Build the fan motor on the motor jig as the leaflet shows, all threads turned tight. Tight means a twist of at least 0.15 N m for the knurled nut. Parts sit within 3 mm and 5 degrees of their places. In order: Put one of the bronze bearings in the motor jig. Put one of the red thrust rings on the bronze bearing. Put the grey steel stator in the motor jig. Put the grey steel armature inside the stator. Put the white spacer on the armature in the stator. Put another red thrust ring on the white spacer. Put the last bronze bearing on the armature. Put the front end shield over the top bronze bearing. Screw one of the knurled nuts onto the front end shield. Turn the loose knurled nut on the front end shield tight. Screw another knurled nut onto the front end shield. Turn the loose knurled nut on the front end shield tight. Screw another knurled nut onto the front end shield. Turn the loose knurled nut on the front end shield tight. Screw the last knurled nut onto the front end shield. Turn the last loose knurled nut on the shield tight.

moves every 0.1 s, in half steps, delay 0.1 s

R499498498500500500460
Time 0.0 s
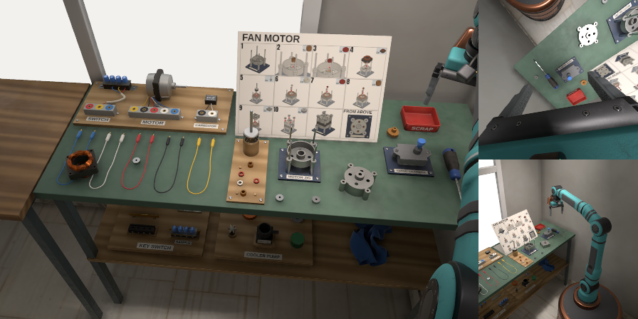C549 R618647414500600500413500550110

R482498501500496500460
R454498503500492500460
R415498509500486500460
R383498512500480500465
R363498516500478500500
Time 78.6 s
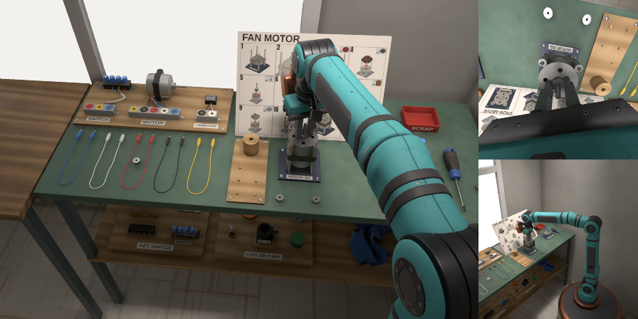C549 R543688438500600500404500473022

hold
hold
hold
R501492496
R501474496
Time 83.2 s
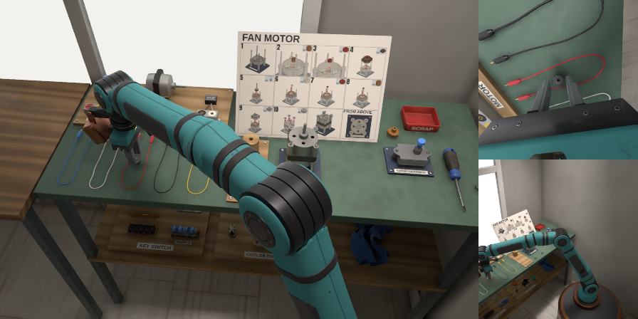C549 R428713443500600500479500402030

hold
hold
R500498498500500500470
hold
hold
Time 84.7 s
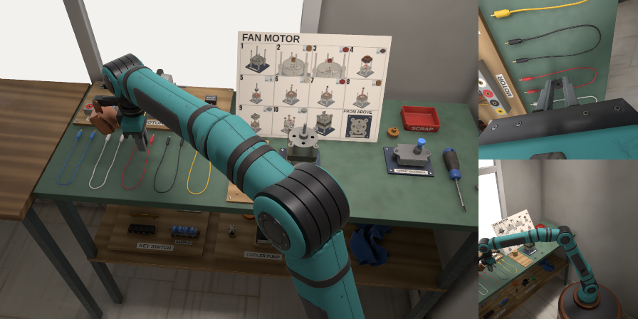C549 R437699443500600500499500400018

R622440501500446500500
R626446502500446500500
R628450502500446500500
R630452502500446498500
R630456501501446498500
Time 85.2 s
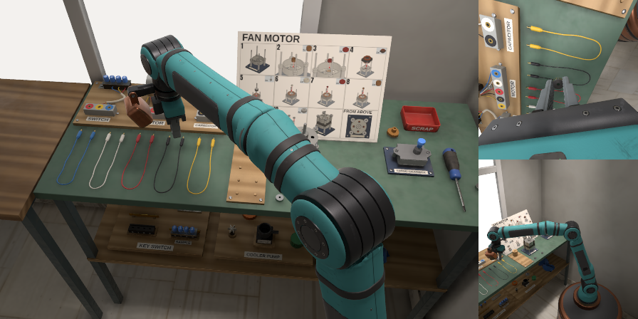C549 R461689444499600499535500406018

R631458502501448498500
R631460501501448498500
R632464502501448498500
R633466502501446498500
R632470501500446500500
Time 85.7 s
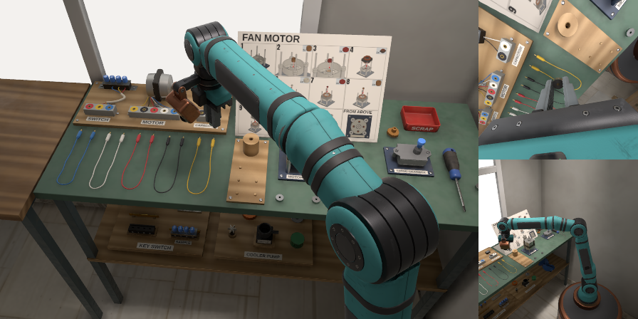C549 R487681445500600500565500424018

R633472501500446500500
R634476501500446500500
R635480503502446499500
R635486502502448499500
R634496501501448497500
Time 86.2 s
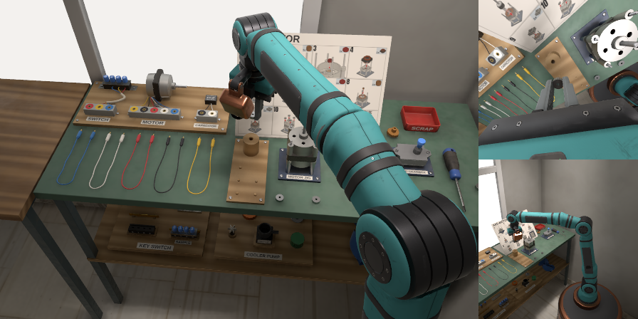C549 R512677446499600500588501453018

R630506501499448498500
R608522501499454498500
R580532499499462498500
R547530498501476498500
hold
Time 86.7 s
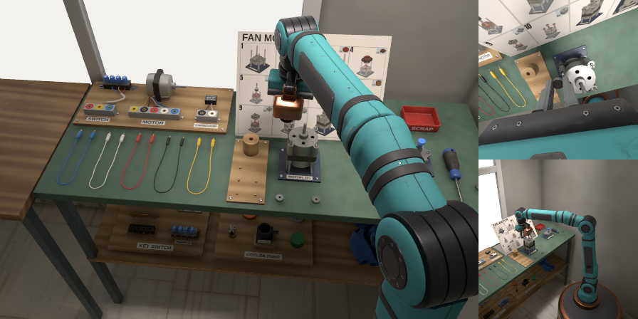C549 R534680446500600499598500482018

hold
R504498497500498500500
R502498498
hold
hold
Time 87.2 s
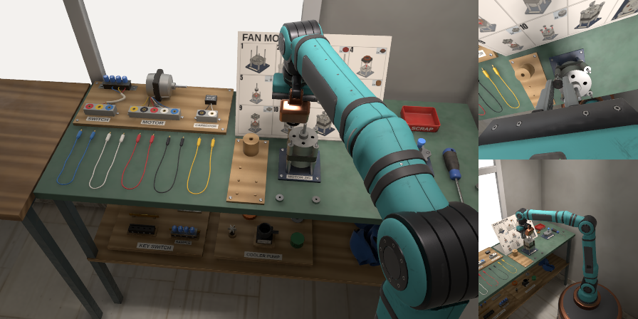C549 R536682446500600500599500486018

R500502498500502500500
R500508498500506500500
R500512498500516500500
R501514496500528500500
R501512496500538500500
R501514496500544502500
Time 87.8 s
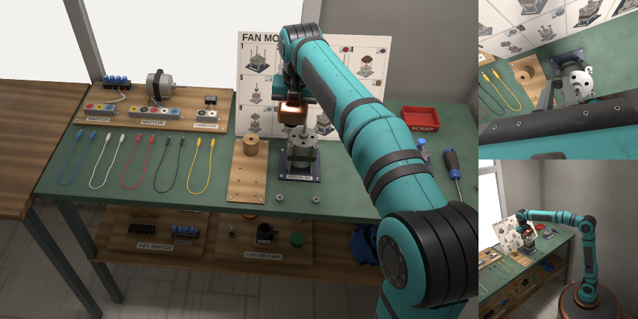C549 R536684446500600499598499480019

R499514498501546502500
R499512498500550500500
R501506497500578500500
R501502497502608499500
R501502497500634500500
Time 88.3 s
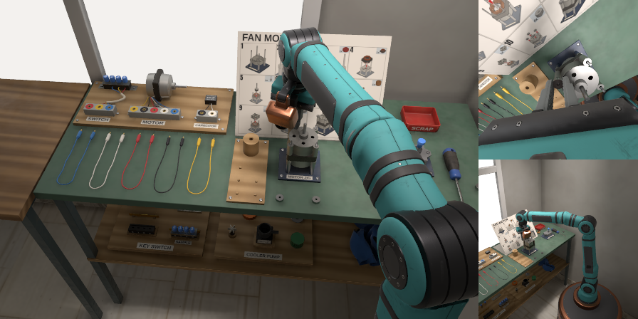C549 R536686446500600499586500449018

R502502499500648500500
R501502498500652500500
R501502498500654500500
R501502498500654500500
R500502498500654500500
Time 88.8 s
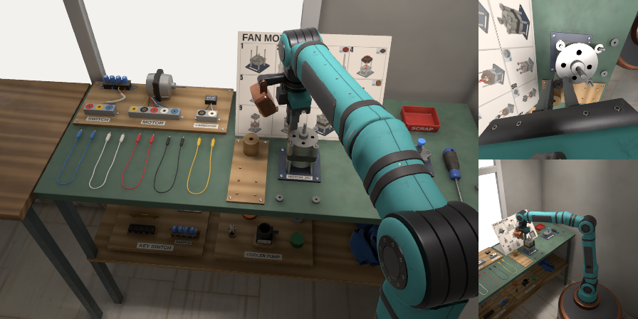C549 R536686446500600500508500400018

R500502498500654500500
R501502497500654500500
R501502497500654500500
R500502497500654500500
R501502498500656500500
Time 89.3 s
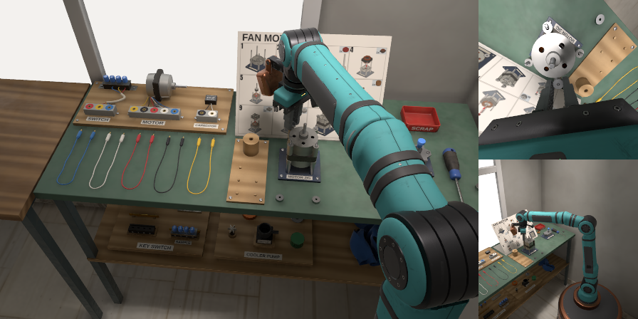C549 R536686446500600500425500434018

R501502498500656500500
R500502498500656500500
R500502498500654500500
R500502498500654500500
R501502497500654500500
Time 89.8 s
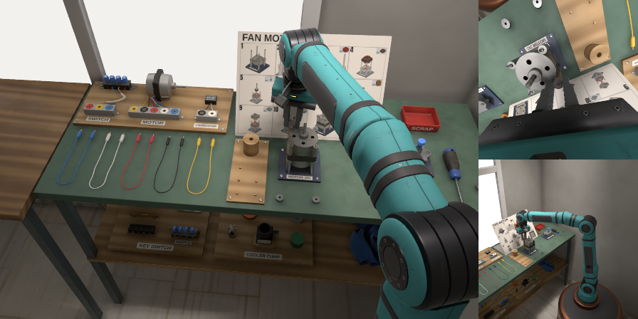C549 R536686446500600500408500540018

R500502497500654500500
R500502497500654500500
R499502497498654499500
R501500498498654499500
R500500498498654500500
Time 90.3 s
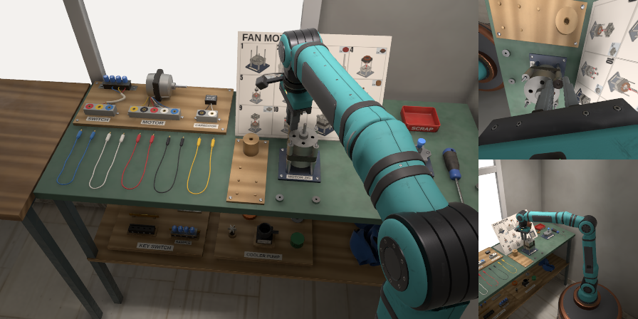C549 R536686446500600501487499599018

R500500498500654500500
R499500498500654500500
R499500498501648502500
R500500497501610502500
hold
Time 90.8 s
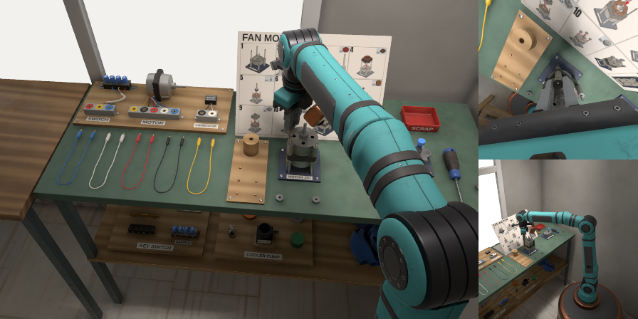C549 R536686446501600500578500562018

hold
hold
hold
hold
R501502498499500502511
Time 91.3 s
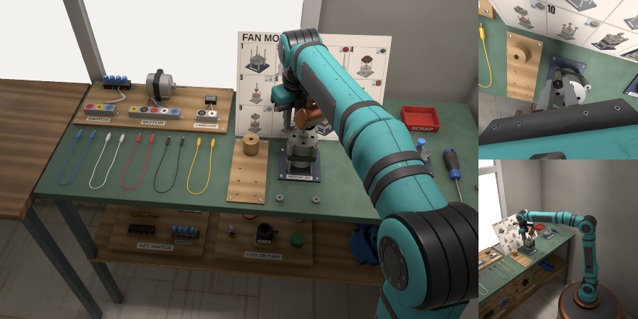C549 R536686446500600500592500538018

R501504498499494502500
R501504498500456500500
R501500498500410500500
R501498498500374500500
R501498498500356500500
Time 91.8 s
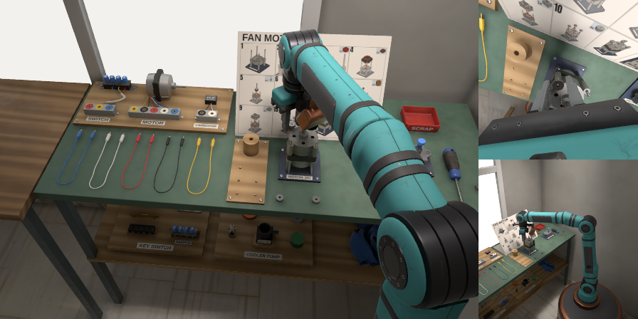C549 R536687446500600500585500553029

R500498497500352500500
R500496497502350499500
R501496497502348499500
R500496498502348500500
R500496498500348500500
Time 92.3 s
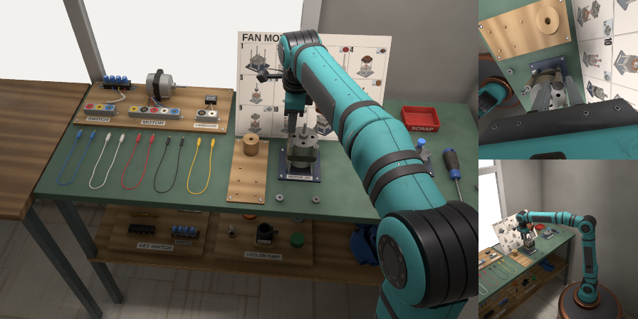C549 R536687446500600500503500600029

R500498498500348500500
R501498496500348500500
R501498496500348500500
R500496497501348501500
R501496497501348502500
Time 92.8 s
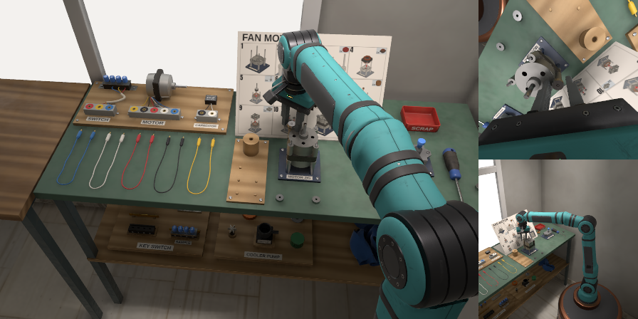C549 R536688446501600500416501554029

R501496497501350502500
R502498498500350500500
R500498498500350500500
R500498498500348500500
R501496498500348500500
